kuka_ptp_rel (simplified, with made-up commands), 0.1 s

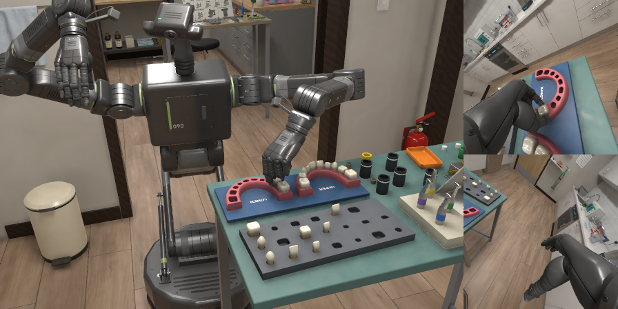R joints 153 58 -81 110 -75 107 -126, 379 -256 286, 0 0 -100, 100 0 0, 96, tips 15 -12 123, 21 106 124, 4 106 125, -13 107 122, -28 104 102. L joints 119 60 -94 105 110 -62 -14, 508 198 50, 0 0 -100, -52 85 0, 10, tips 15 -28 124, 15 -62 126, 6 -45 63, -10 -43 56, -22 -41 51. Torso joints 160. Base. Camera 1396 -35 617, -87 12 -47, 15 99 -4

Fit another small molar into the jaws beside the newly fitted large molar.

L: PTP_REL {A1 0.31, A2 -0.19, A3 0.31, A4 -0.23, A5 0.24, A6 -0.50, A7 0.14}
L: GRIP(12.1)
L: SET_thumb({thumb_x -0.1, thumb_y 1.1, thumb_z 0.0})
L: SET_index({index_x 0.0, index_y -1.2, index_z 0.1})
